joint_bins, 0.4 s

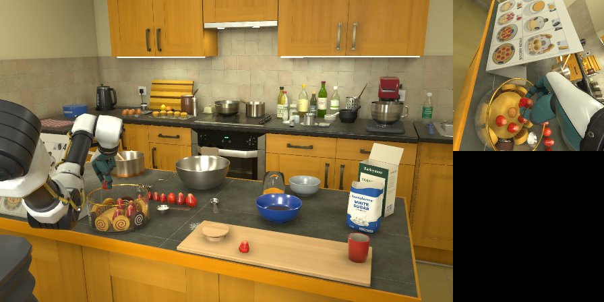R joints 44 -10 78 8 -87 -40, 634 -114 140, 12 -13 -98, 73 68 0, 11, tips 15 28 124, 16 63 125, 6 45 63, -10 42 56, -22 42 51. Torso joints 446. Base. Camera -546 -539 557, 97 3 -25, 3 -100 -1

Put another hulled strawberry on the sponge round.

119 126 124 126 140 125 0 128 128 128 128 128 128 128 128 128 128 128 128 128 128 128 128 128 128 128
